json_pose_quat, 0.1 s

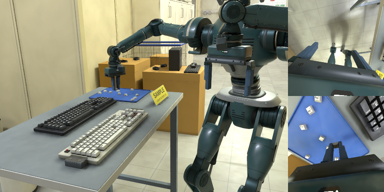R 252 -626 57, 0 0 -100, 99 -12 0, 17. L 489 170 228, 0 0 -100, 0 -100 0, 110. Base. Camera 1171 508 419, -68 -68 -28, -70 72 -3
{"right": {"position": [0.252, -0.626, 0.057], "rotation": [0.001, 0.748, 0.663, -0.002], "gripper": 0.017}, "left": {"position": [0.489, 0.170, 0.228], "rotation": [0.000, -1.000, -0.001, 0.000], "gripper": 0.110}, "base": [0.000, 0.000, 0.000]}

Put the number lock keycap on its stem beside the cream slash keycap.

{"right": {"position": [0.293, -0.569, 0.066], "rotation": [0.000, 0.810, 0.586, 0.000], "gripper": 0.014}}
